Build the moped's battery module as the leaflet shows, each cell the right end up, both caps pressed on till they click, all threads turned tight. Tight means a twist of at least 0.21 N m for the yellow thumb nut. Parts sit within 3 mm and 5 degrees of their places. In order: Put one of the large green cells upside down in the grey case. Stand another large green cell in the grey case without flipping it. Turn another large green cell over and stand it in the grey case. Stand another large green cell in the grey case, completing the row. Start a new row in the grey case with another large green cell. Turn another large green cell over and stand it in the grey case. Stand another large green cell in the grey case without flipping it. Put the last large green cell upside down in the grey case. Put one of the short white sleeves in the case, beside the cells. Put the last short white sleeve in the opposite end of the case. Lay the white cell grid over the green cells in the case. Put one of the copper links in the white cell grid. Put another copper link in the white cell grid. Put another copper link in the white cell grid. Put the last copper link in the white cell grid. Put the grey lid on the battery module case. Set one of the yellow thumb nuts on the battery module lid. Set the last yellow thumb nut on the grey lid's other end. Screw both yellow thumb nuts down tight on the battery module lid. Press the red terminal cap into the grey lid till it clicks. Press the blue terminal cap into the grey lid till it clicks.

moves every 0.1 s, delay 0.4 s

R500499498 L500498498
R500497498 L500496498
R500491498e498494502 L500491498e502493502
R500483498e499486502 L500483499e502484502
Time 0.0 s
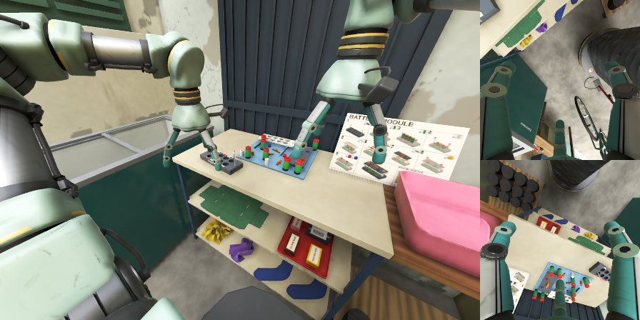C530 R544537328500600500420500560142t500418647i571541647m429541647e570499265 L467559353500600500580500440142t500582647i571459647m429459647e409499313 E537531

R500474498e498477502 L500474499e502475502
R500467498e496471502 L500466498e503470501
R500464498e494470502 L500463498e503468500
R500466498e495470502 L500465498e502469501
R501468498e497471502 L500467498e502470502
R501469498e498472502 L500469499e502471502
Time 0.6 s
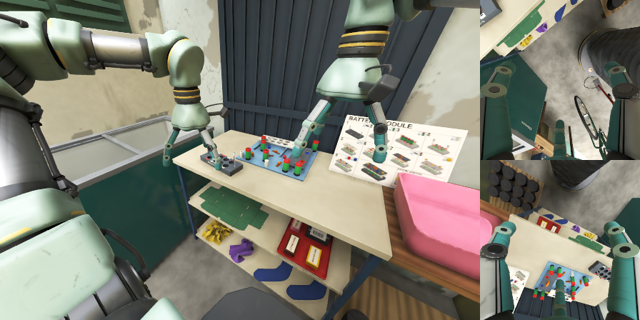C530 R544537328500600500420500560142t500418647i571541647m429541647e569499265 L467558353500600500580499440142t500582647i571459647m429459647e409499313 E537531

R501470498e499472502 L501470499e502471502
R500470498e499473502 L501470499e502471502
R500471497e499473502 L500471498e501472503
R500474497e501474502 L500474498e500474503
R500481498e504479503 L500480498e499479504
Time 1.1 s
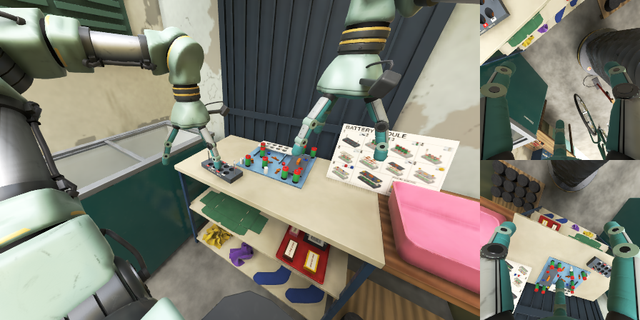C530 R544536328500600500420500560142t500418647i571541647m429541647e568499265 L467557353500600500580500440142t500582647i571459647m429459647e409498312 E537531

R500489498
hold
hold
hold
hold
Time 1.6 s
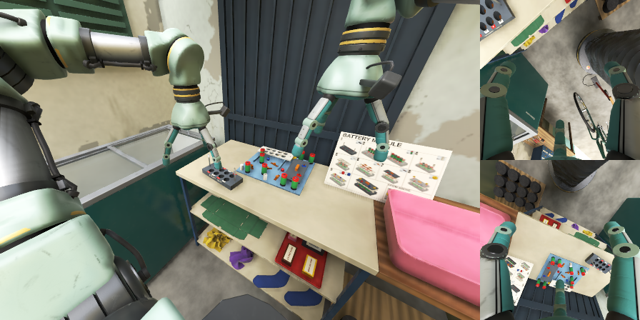C530 R544536328500600500420500560142t500418647i571541647m429541647e569499265 L467558353500600500580499440142t500582647i571459647m429459647e409499313 E537531

hold
hold
L500498498
L498499499500499500500
L495499499500498499500
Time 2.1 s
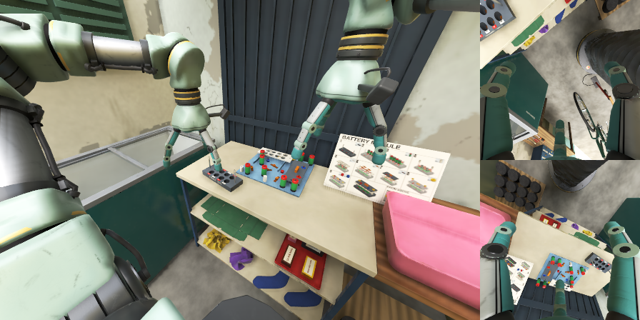C530 R544537328500600500420500560142t500418647i571541647m429541647e570499265 L467559353500600500580499440142t500582647i571459647m429459647e409499313 E537531

L491500499500497498500
L487500500500496498500
L483501500500495497500
L480503500500494497500
L477505500500493496500e480514492
L475507500499492495500e478517492
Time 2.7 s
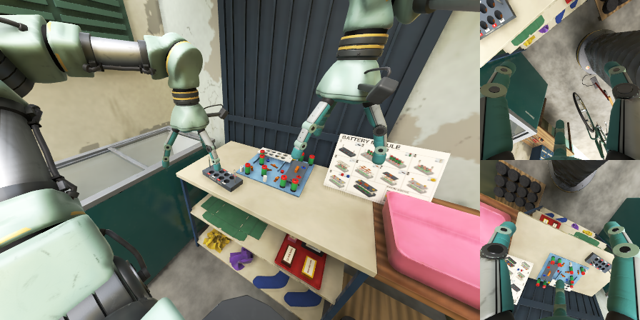C530 R544537328500600500420500560142t500418647i571541647m429541647e569499265 L466559353501600500581499441142t500582647i571459647m429459647e407500313 E537531

L474510500499492494500e476520492
L474512499498491493500
L475516499497492493500
L476519498496492493500
L479523498496492492500e475536497
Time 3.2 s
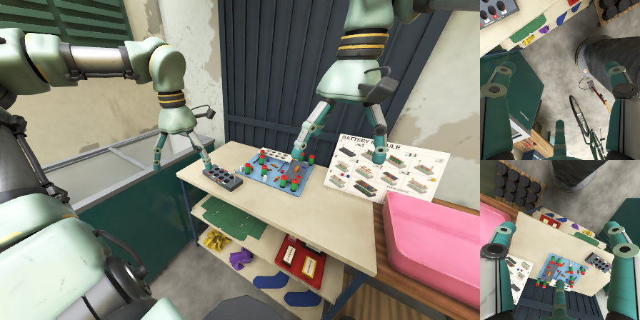C530 R544537328500600500420500560142t500418647i571541647m429541647e570499265 L459561354506600500585495448142t500582647i571459647m429459647e400505310 E537531

L482526497495493492500e476540499
L487529496495494491500e478545502
L492531496494496492500e482546506
L499533496494497492500e485548509
L505534496494499492500e490548513
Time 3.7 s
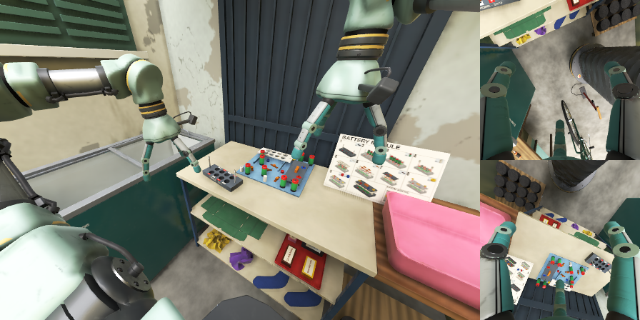C530 R544537328500600500420500560142t500418647i571541647m429541647e570499265 L449568354517599497589484458142t500582647i571459647m429459647e389516306 E537531

L512533496494501492500e494548516
L518532496494503493500e499547520
L524530496494505494500e504546524
L529528495495506495500e510542528
L534525495496507496500e514538530
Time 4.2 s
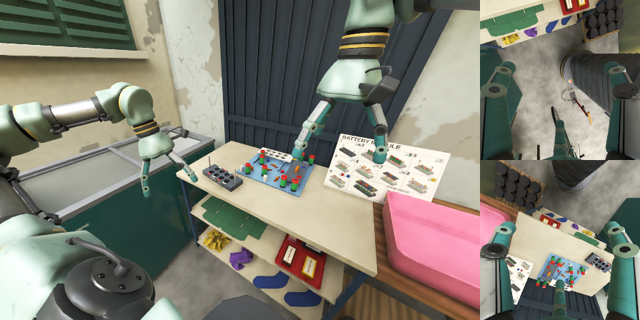C530 R544537328500600500420500560142t500418647i571541647m429541647e570499265 L446578353528596492589471466142t500582647i571459647m429459647e382534308 E537531

L537521495497509497500e519531532
L539517495498510498500e524525534
L540513495499511500500e527521535
Re496501503 L540510495501511501500e529515534
L539506495502512503500e531509533
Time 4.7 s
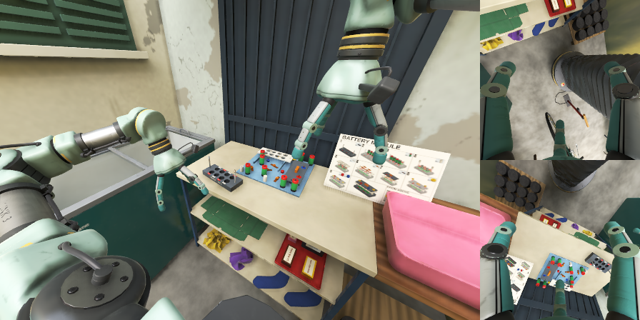C530 R544537328500600500420500560142t500418647i571541647m429541647e570499265 L456592352536591482584459464142t500582647i571459647m429459647e383551316 E537531

Re499501503 L537503496504512504500e532500532
Re499502503 L536499496505512505500e534493531
L531497497506511506500e533488527
L527494498507510507500e532485524
L523493498508509508500e530481521
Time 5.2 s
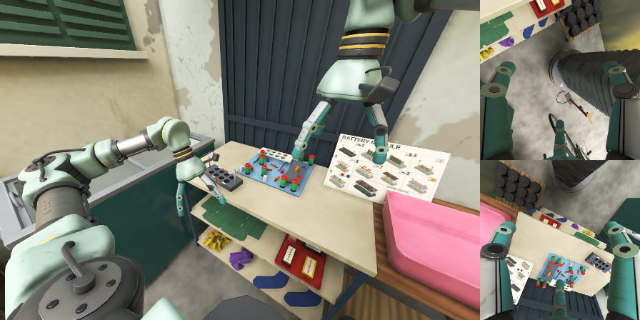C530 R544537328500600500420500560142t500418647i571541647m429541647e570499265 L470598350534591475578458453142t500582647i571459647m429459647e392559328 E537531

L520491499509508508500e528479518
L517490500509507508500e527475515
L514489502509506508500e524474512
L511489502509505508500e522473509
L508489503509504508500e520474507
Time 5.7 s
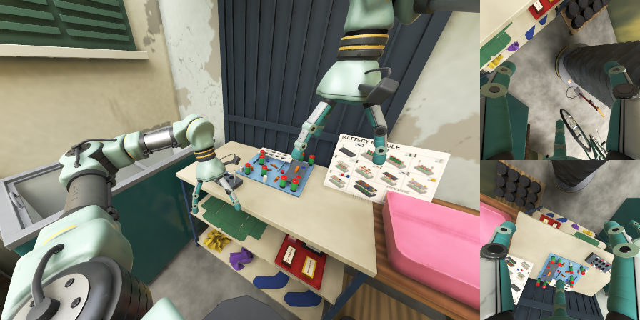C530 R544537328500600500420500560142t500418647i571541647m429541647e570499265 L482598350522595478573469439142t500582647i571459647m429459647e404555339 E537531

L506489503509503507500e518476505
L504489503508502506500e515478503
L502489502507502505500e512480501
L501490502506501505500e510481500
L501491502505501504500
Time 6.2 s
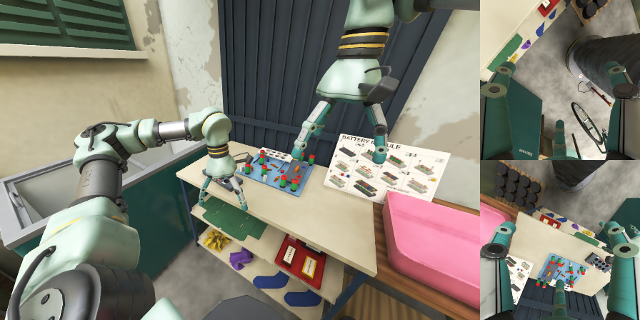C530 R544537328500600500420500560142t500418647i571541647m429541647e570499265 L487595351510599488570485430142t500582647i571459647m429459647e413545344 E537531

L501493501504501503500
L500495500503501502500
L500497499
L500498499501500501500
L500498499
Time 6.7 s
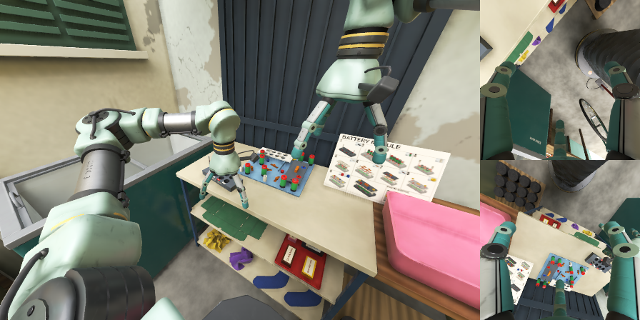C530 R544537328500600500420500560142t500418647i571541647m429541647e569499265 L488592353503600497569496428142t500582647i571459647m429459647e417537344 E537531

hold
hold
hold
hold
L501497497
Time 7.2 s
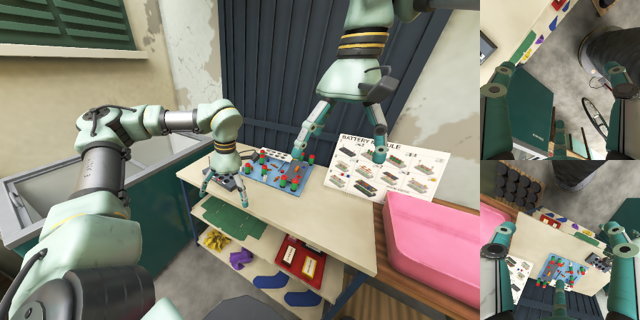C530 R544537328500600500420500560142t500418647i571541647m429541647e569499265 L488590354500600500568500427142t500582647i571459647m429459647e418535344 E537531

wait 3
L500498498
hold
hold
R504509494500499500500t500507500i494496500m506496500 Lt500492500i493504500m507504500
R509521490500497500500t500512500i490494500m510494500 Lt500488500i489506500m511506500
R516539484500495500500t500511500i490494500m510494500 L500499498t500489500i490506500m510506500
R522552479501493500500t500509499i491495499m509495499 Lt500492500i491505500m509505500
R525562475500492500500t500506500i491495500m509495500 Lt500494500i490506500m510506500
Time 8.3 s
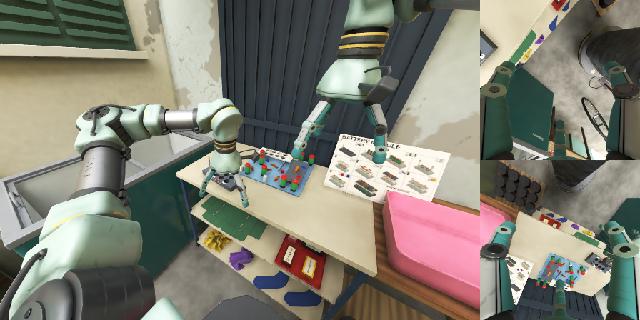C530 R544537328500600500420500560142t500418647i571541647m429541647e569499265 L488590353500600500568500427142t500582647i571459647m429459647e418535344 E537531

R526566473500491501500t500505500i490495500m510495500 L500498498t500495500i490506500m510506500
R526567473500490501500t500505500i490494500m510494500 Lt500494500i491505500m509505500
R526567473500490501500t500507500i490494500m510494500 Lt500493500i490506500m510506500
R526567473500490500500t500508500i490494500m510494500 Lt500492500i490506500m510506500
R528567473500490500500t500508500i490494500m510494500 Lt500492500i490506500m510506500
